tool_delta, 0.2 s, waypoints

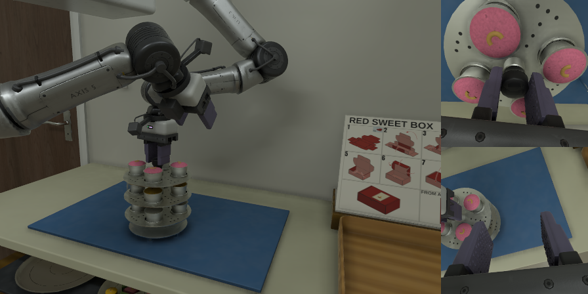R -48 82 615, 35 66 66, 88 0 -47, 58. L -158 216 773, 0 100 0, -87 0 49, 30. Base. Camera 426, 1 23 97, 100 -4 0

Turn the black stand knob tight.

R500500500 L499500500500500457515 B500500500
